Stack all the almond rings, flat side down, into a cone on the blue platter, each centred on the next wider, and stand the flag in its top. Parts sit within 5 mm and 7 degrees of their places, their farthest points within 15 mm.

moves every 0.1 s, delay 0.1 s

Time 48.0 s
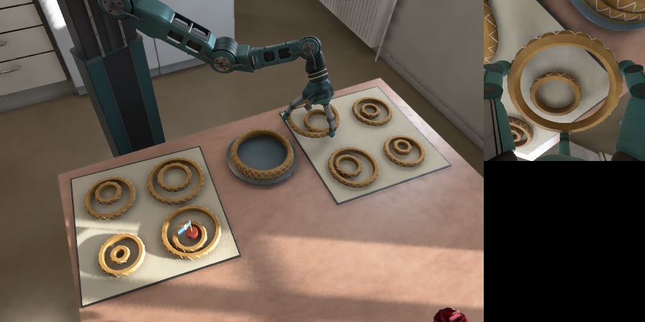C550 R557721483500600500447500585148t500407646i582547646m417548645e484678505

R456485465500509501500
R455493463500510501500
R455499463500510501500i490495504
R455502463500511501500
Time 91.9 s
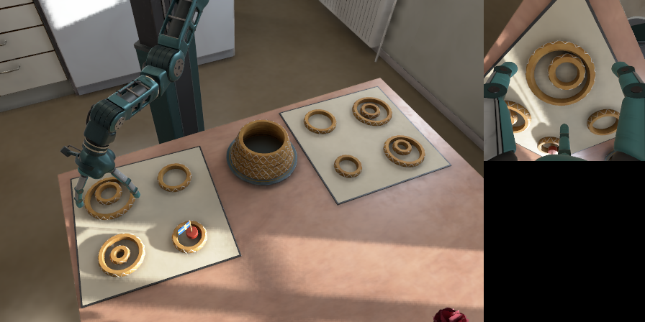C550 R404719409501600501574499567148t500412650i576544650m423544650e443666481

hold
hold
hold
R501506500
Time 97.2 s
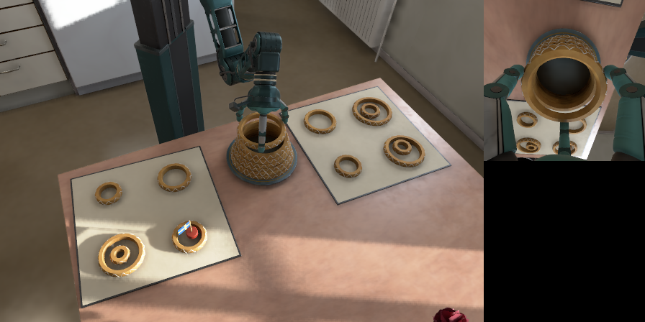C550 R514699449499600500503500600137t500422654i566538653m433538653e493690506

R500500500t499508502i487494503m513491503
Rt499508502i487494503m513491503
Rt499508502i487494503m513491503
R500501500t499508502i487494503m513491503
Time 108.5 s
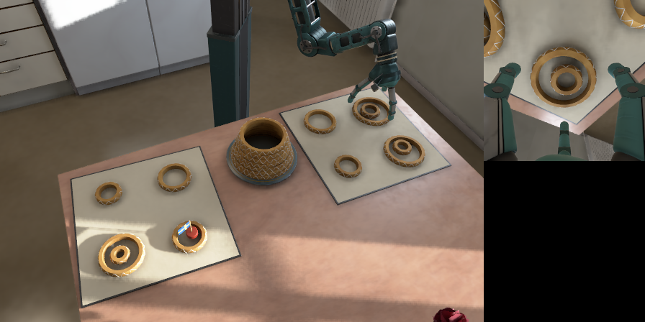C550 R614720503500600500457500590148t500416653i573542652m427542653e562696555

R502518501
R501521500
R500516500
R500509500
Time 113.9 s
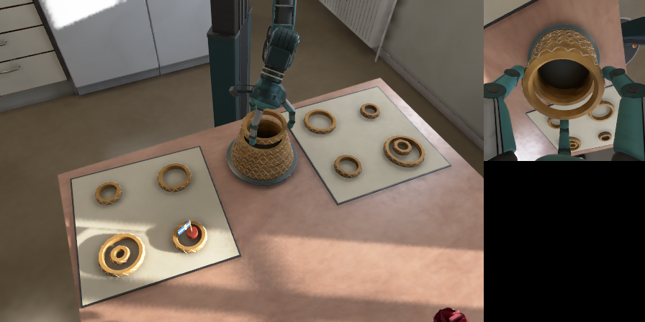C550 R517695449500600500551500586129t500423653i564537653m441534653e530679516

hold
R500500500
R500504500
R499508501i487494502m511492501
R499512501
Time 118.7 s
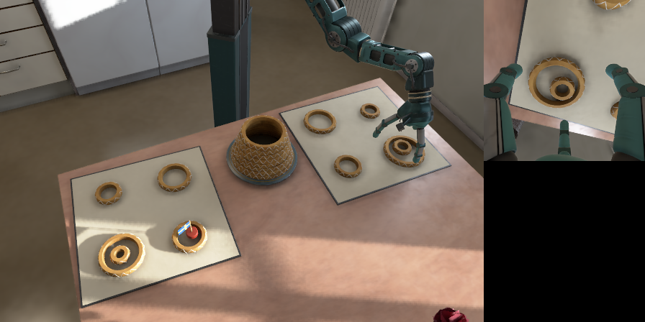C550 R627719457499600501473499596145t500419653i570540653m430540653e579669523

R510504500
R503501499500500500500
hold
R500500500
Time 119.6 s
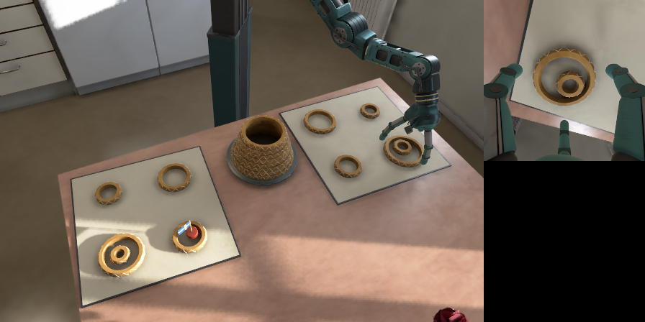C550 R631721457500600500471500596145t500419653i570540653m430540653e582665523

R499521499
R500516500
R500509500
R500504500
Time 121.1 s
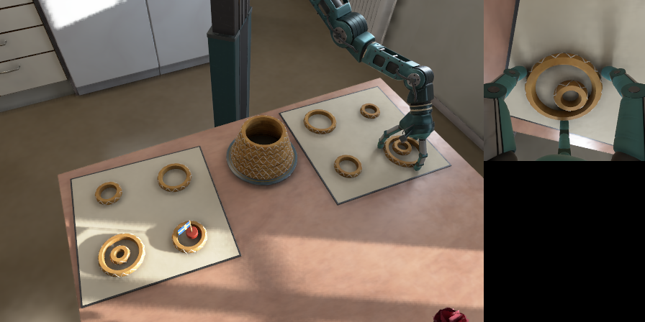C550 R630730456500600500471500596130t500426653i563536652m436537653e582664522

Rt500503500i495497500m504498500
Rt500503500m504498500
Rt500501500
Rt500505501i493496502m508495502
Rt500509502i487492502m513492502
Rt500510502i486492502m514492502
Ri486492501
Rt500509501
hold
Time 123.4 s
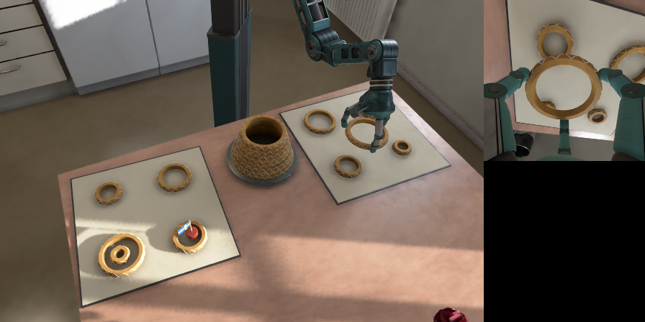C550 R591706454500600500495500600121t500431653i559534653m440535653e562679523

R446480497501511501500
R446482497501512501500
R445483497500513501500
R445487497500513501500
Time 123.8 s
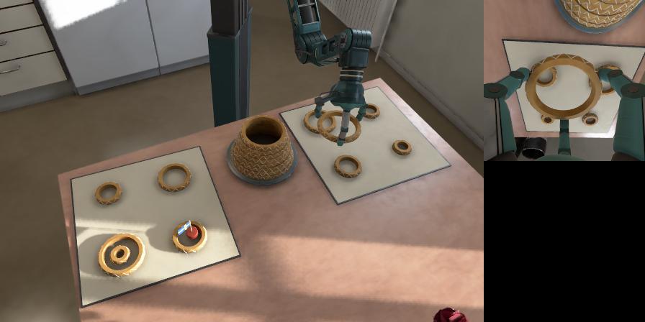C550 R568697453500600500512500599121t500431653i559534653m440535653e553679520

R444489497500513500500
R443492497500513500500
R443494497500513500500
R444496498501513501500
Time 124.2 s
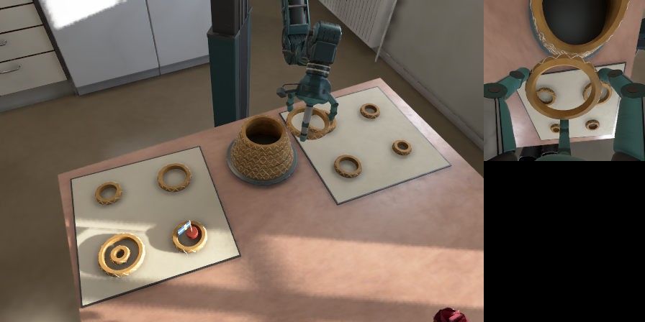C550 R544693451501600500531500595121t500431653i559534653m440535653e543679517

R447497498501513501500
R454499498500511501500
R463500498499508500500
R477500499500505500500
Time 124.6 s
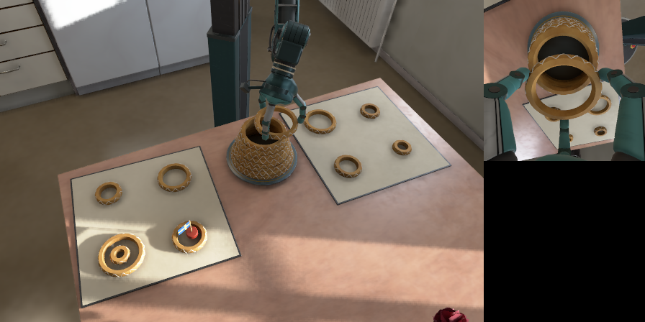C550 R522692450500600500548500588121t500431653i559534653m440535653e532677515

R489500499500503501500
R497500500
hold
hold
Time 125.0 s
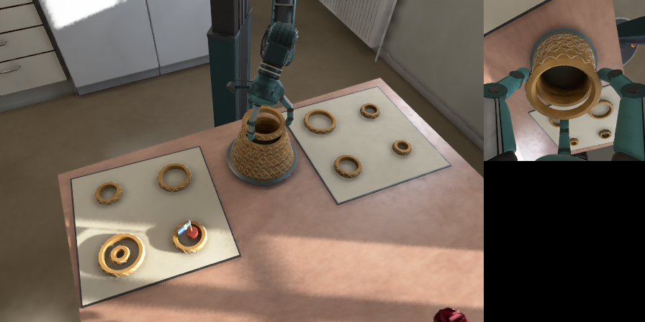C550 R515692449500600500552500585121t500431653i559534653m440535653e529677515

hold
R500504500
R500508500
R501513501
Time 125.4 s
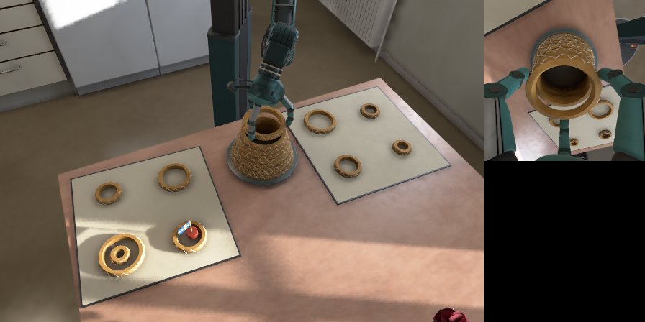C550 R515692449500600500552500585121t500431653i559534653m440535653e529677515

R500514501
R500511500
R500507500
hold
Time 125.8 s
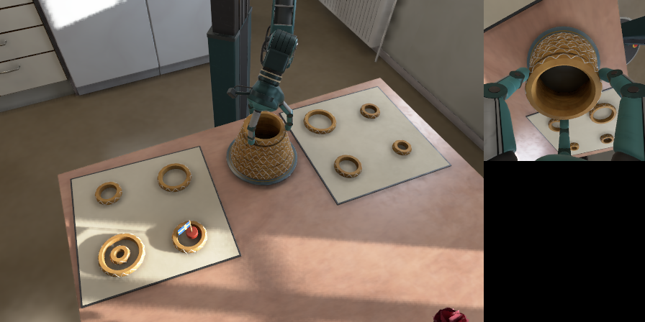C550 R515698450500600500552500585121t500431653i559534653m440535653e529679517

hold
Ri486492501m513494501
Rm514494501
Rt500506500i489494501m510495501
Rt500502500i496498500m503498500
Rt500499500i501500500m499500500
Rt500499500i501501500m499501500
R500500500t500498500i502501500m498501500
Rt500498500i502501500m498501500
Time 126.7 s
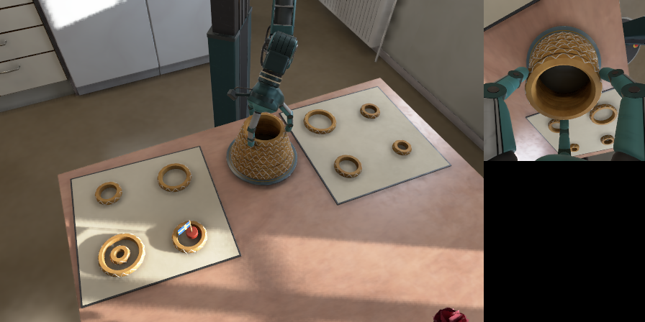C550 R515699450500600500552500585126t500428653i561535653m438536653e529680518

Rt500496500i503502500m497502500
hold
Ri503502500m499501500
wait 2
R500497500m499500500
R501493500
R503485501500499499500
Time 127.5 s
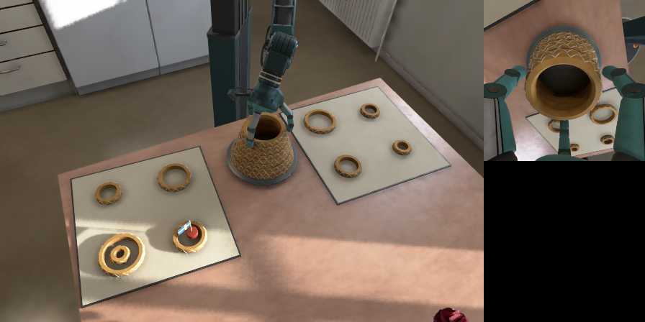C550 R515698450500600500552500585133t500424653i565538653m435537653e529680517

R509479502500498500500
R523481506500495500500
R539488510500491500500
R550493513500488500500
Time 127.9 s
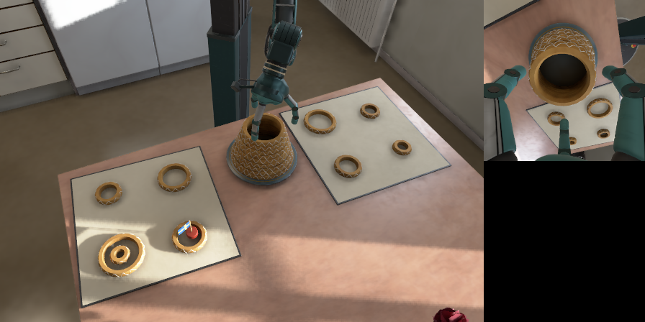C550 R520691451500600500549500587134t500424653i565538653m435538653e531677515

R555495514500487500500
R555496514500487500500
R554497514501487500500
R555496513501486499500
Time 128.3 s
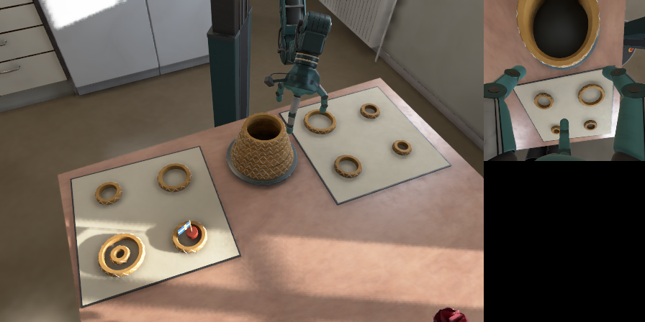C550 R542689456499600499533501595134t500424653i565538653m435538653e542680518

R555495513500486499500
R555495513500486499500
R555495514500486500500
R554496514500486500500
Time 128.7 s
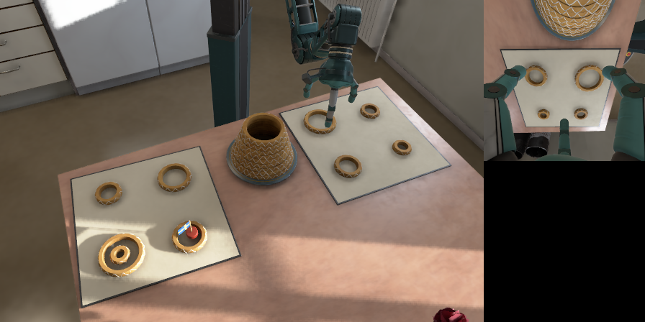C550 R565687462500600500513500599134t500424653i565538653m435538653e554680520

R552498513501487500500
R544500511501489499500
R534501509500491499500
R521502505500494499500
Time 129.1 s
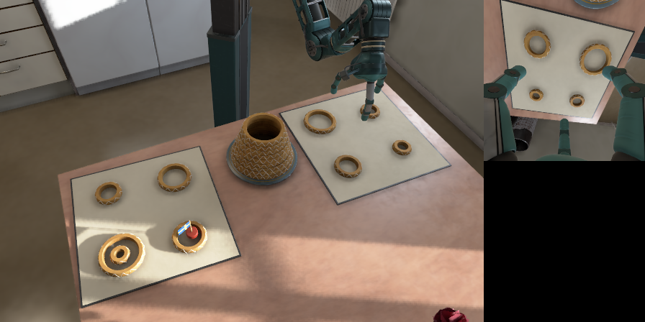C550 R587686468499600500494500600134t500424653i565538653m435538653e565678523

R510501502
R503500501
hold
hold
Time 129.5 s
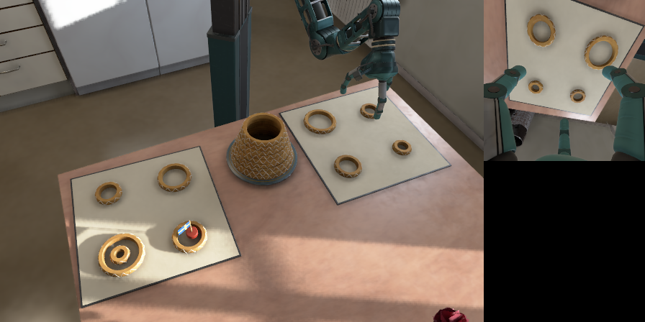C550 R593686470500600500488500599134t500424653i565538653m435538653e567677524

B500500501
B498500508
B493500521
B488500537
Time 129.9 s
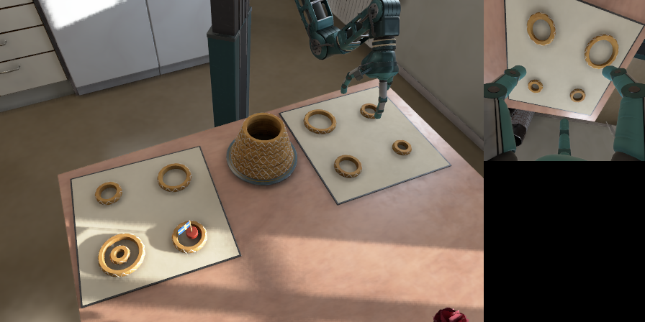C550 R594686471500600500487500599134t500424653i565538653m435538653e567677525

R499499502 B484499550
R500499502 B480499561
B477499568
R500500500500499500500 B476498573
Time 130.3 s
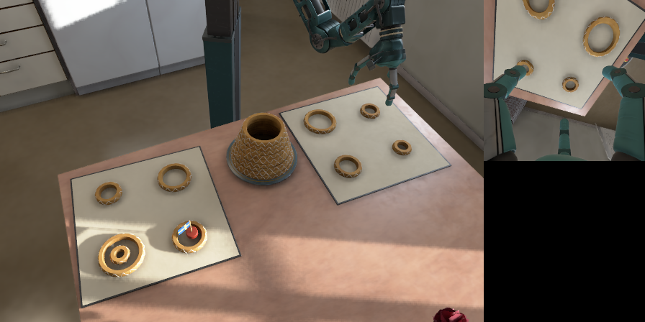C550 R603686486500600500472500596134t500424653i565538653m435538653e568677534

B476498575
R500500500 B477498572
B478499566
R500500500 B481499558
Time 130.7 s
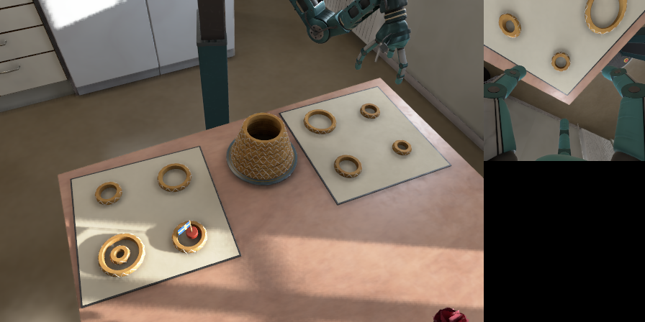C550 R612686509500600500451500587134t500424653i565538653m435538653e567677548

B484499547
R500500499 B489499535
B494500519
R501501499 B497500506
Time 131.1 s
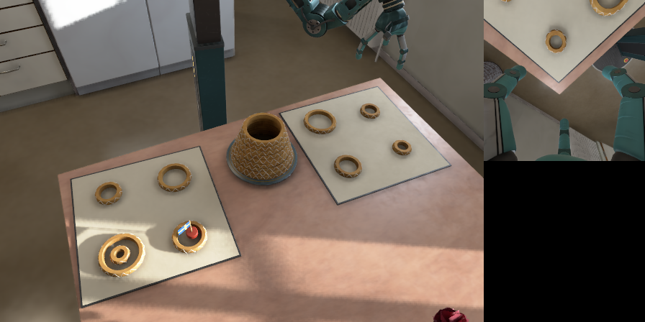C550 R614686524500600500440500580134t500424653i565538653m435538653e565678558

R501501498500501500500 B494500500
B486500499
B477500499
B469500500
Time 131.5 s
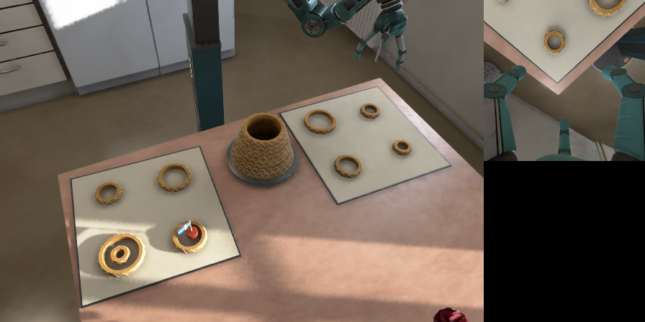C550 R612687523500600500440500580134t500424653i565538653m435538653e562678558

B462500500
B455500500
B449500500
B443500501
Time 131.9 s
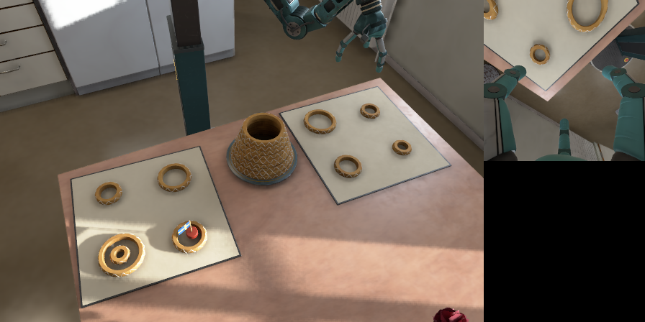C550 R594686519500600500440500580134t500424653i565538653m435538653e547677554

B438500501
B434500501
B432500500
B429500500
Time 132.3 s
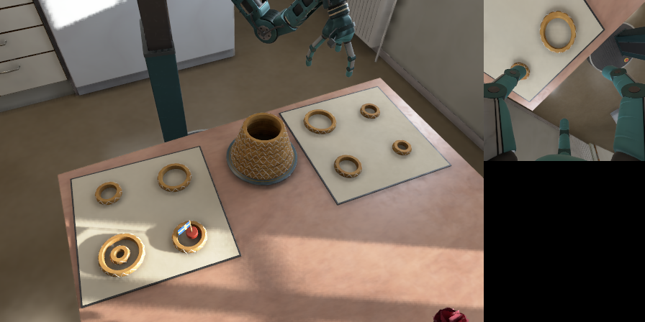C550 R568686513500600500440500580134t500424653i565538653m435538653e522678548

B428500501
B427500501
B428500501
B430500501
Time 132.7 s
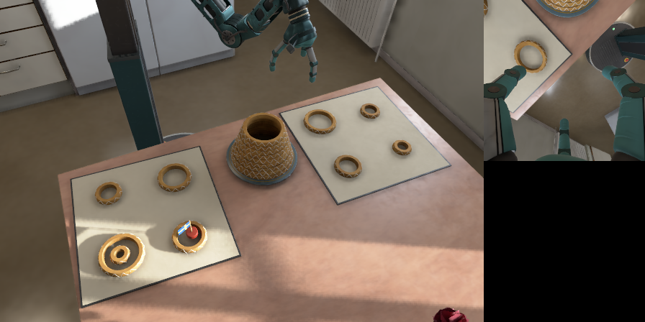C550 R538686505500600500440500580134t500424653i565538653m435538653e492678541

B433500501
B436500501
B439500501
B444500500
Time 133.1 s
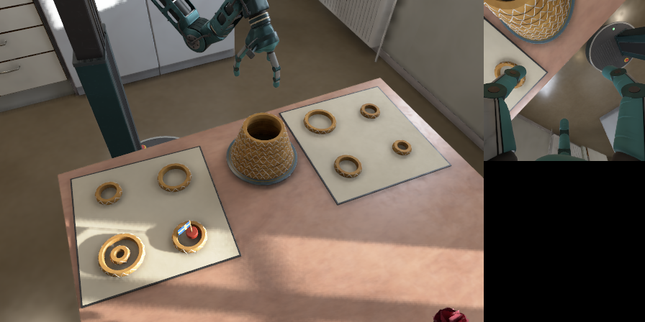C550 R510686499500600500440500580134t500424653i565538653m435538653e464678534

B451500500
B457500500
B464500501
B472500501
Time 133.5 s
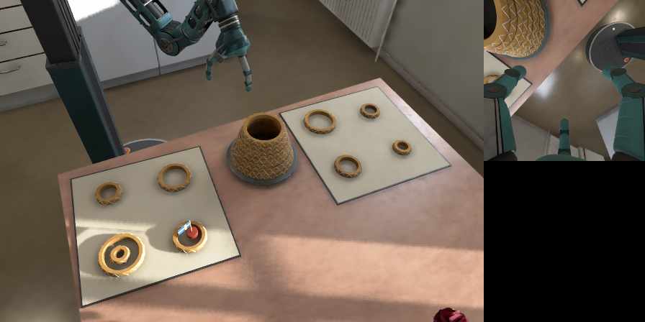C550 R490686494500600500440500580134t500424653i565538653m435538653e443678529

B480500500
B487500500
B495500499
B501500495
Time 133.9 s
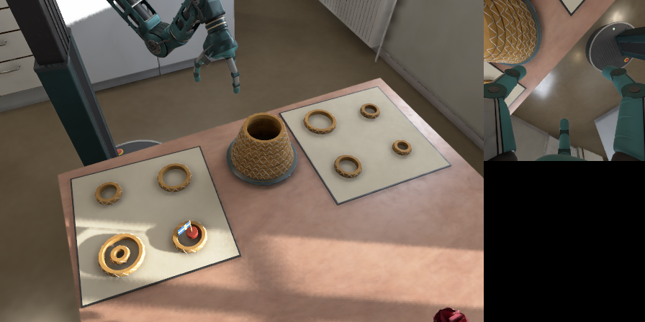C550 R483686492500600500440500580134t500424653i565538653m435538653e433678527

B504500488
B506500479
B509499470
B511499461
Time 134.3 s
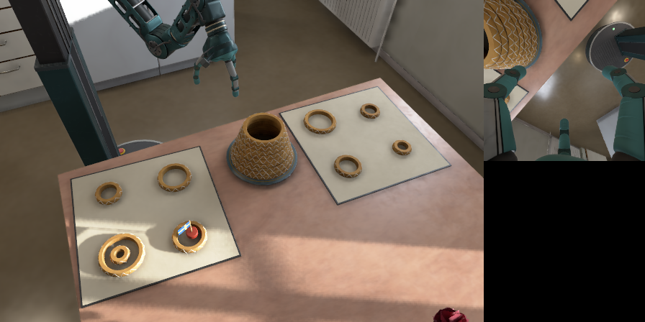C550 R483686487500600500443500582134t500424653i565538653m435538653e434678524

R500500499 B513499454
B515499449
R500500499 B517499442
B519499436
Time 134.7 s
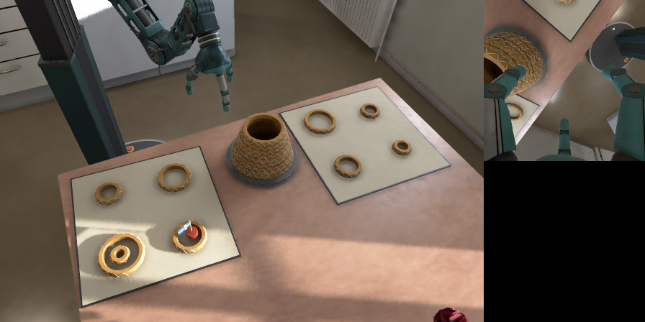C550 R478686471500600500456500590134t500424653i565538653m435538653e435677516

B521498430
B522498425
B522498423
B523498421
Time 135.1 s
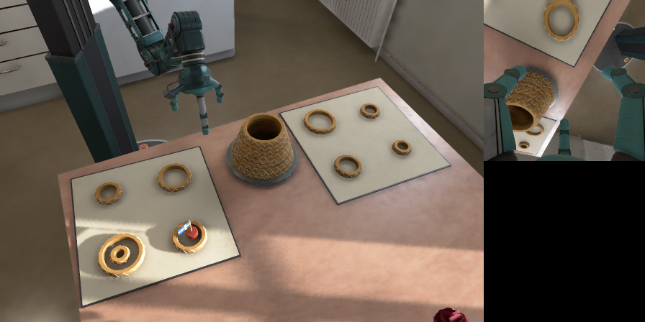C550 R467686449500600500476500597134t500424653i565538653m435538653e435677502

B524498418
B525498417
B524498417
B524498417
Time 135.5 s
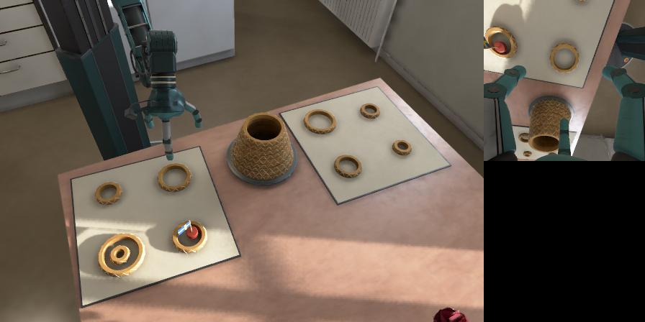C550 R450686427500600500500500600134t500424653i565538653m435538653e432677487

B524498419
B523498421
B522498424
B521498428
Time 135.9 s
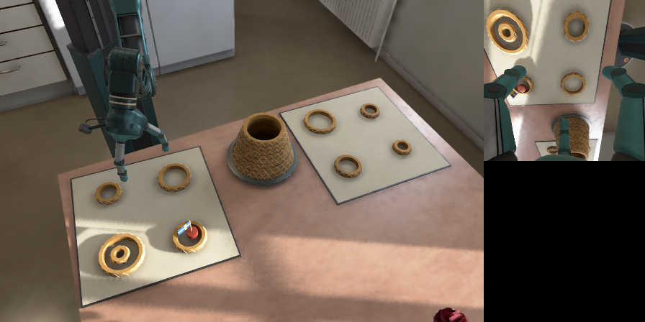C550 R428686410500600500524500597134t500424653i565538653m435538653e424677472

B520498434
B517498439
B515498446
B514498452
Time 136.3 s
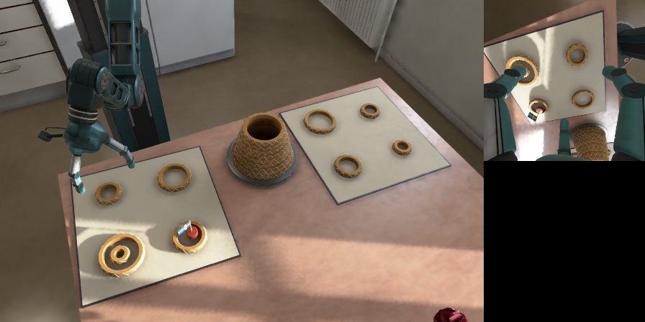C550 R408686401500600500542500591134t500424653i565538653m435538653e416677462

B512499460
R501500500 B509499468
B507499475
B505499482
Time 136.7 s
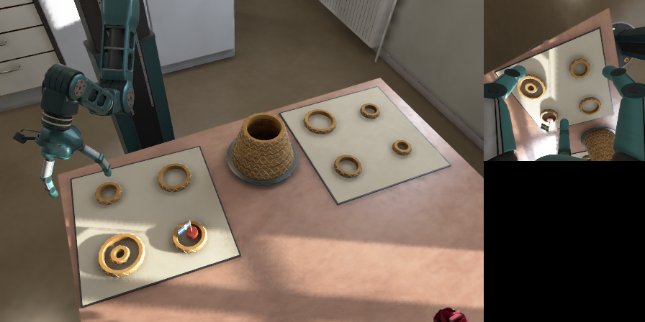C550 R396686397500600500552500585134t500424653i565538653m435538653e410677457

R501499501 B502499490
hold
hold
hold
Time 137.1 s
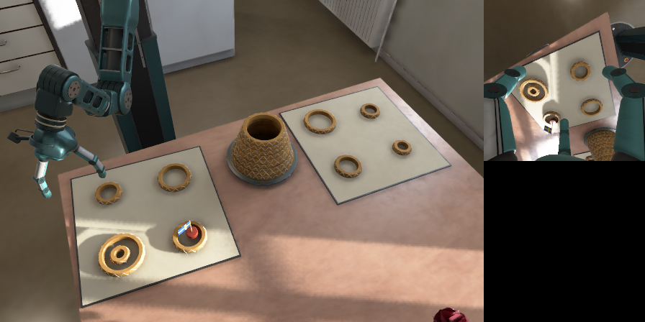C550 R394686397500600500554500584134t500424653i565538653m435538653e409677456

hold
hold
hold
hold
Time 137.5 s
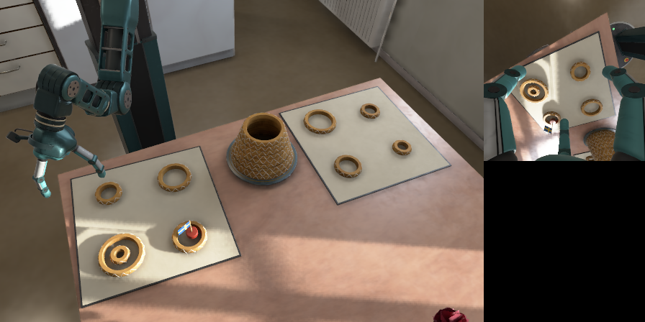C550 R393686397500600500554500584134t500424653i565538653m435538653e408677456

R502499498 B500500500
R505500494500499500500
R512506485500497500500
R519516476500495500500
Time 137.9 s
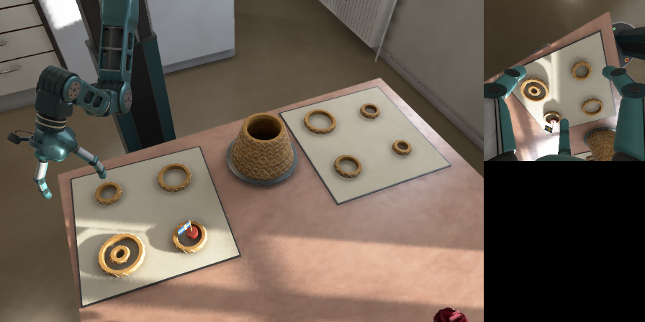C550 R395686395500600500553500585134t500424653i565538653m435538653e409677455

R523527471500494500500
R525535469500493500500
R526539467499493500500
R527539466499494500500
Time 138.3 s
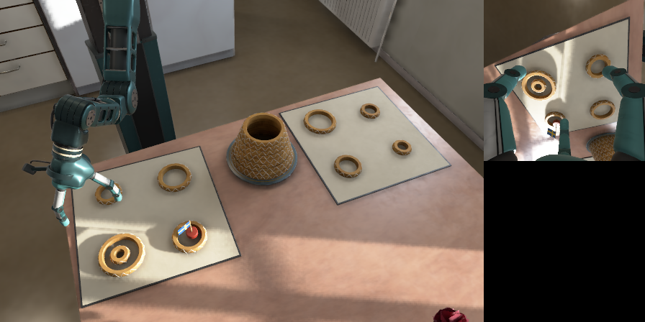C550 R405699383500600501545499589134t500424653i565538653m435538653e414676454

R527537466499494500500
R527535466499494500500
R524531470498495500500
R520524475498496500500
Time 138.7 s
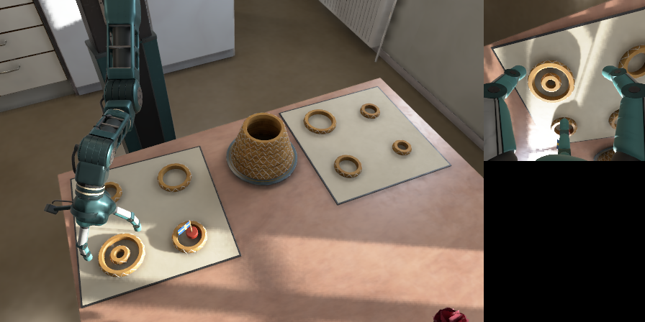C550 R416714369500600501537499593134t500424653i565538653m435538653e419671450

R512515484
R506507492
hold
R500500499
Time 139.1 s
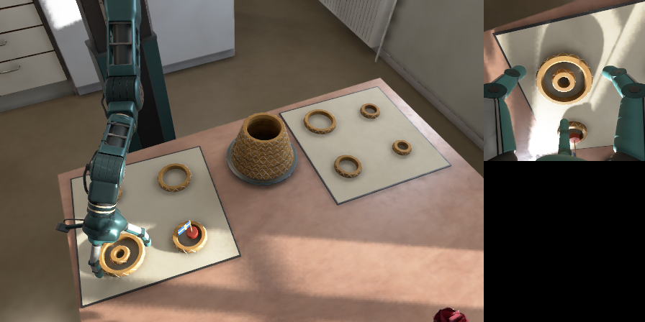C550 R421720363500600500535500594134t500424653i565538653m435538653e422665445

hold
hold
R500505501
R501512502
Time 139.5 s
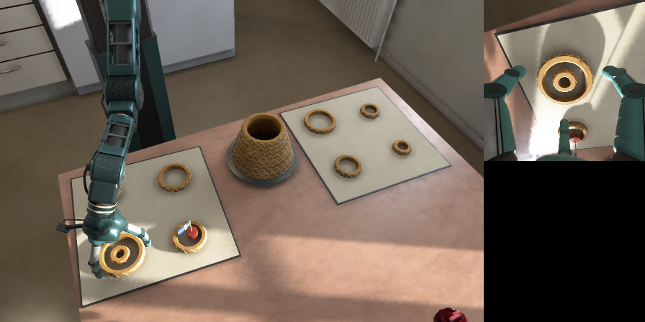C550 R421720363500600500535500594134t500424653i565538653m435538653e422665445

R501519502
R500521500
R500517500
R500509499
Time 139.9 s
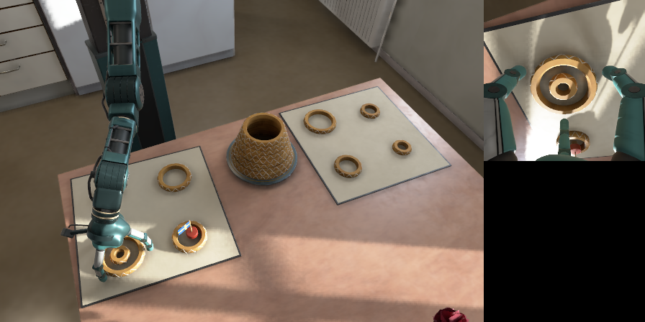C550 R421728364500600500535500594134t500424653i565538653m435538653e422666446

R500504500
hold
hold
hold
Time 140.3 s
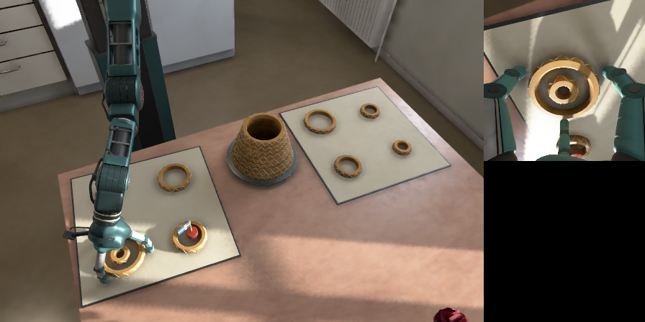C550 R421730363500600500535500594134t500424653i565538653m435538653e422666446

Rt500505500i496498500m504498500
hold
Ri496498500m504498500
Rt500502500i496498500m504498500
Ri496498500m504498500
Rt500502500i496498500m504498500
Rt500503500i496498500m504498500
Rt500503499i496498500m504498500
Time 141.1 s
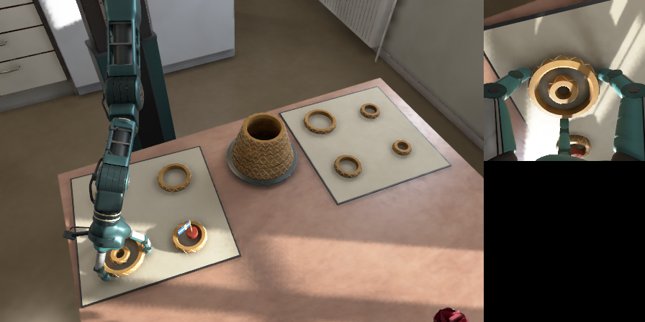C550 R421730363500600500535500594118t500431653i558533652m442534653e422666446

Rt500503499i499500500m499500500
Rt500501500i497498500m503499500
Rt500504501i492495501m508495501
Rt500508501i486492501m515492501
Rt500510501i485492501m515491501
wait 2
R500497500
R501492501m513492500
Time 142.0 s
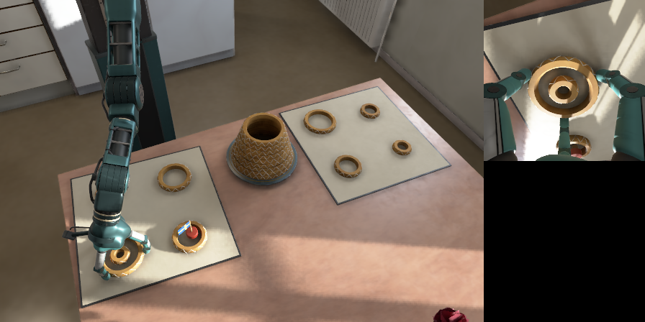C550 R421730363500600500535500594113t500433653i555532653m444532653e422666446

R505483505500499500500
R512476510500498500500
R522473520500496500500
R532473529501494499500
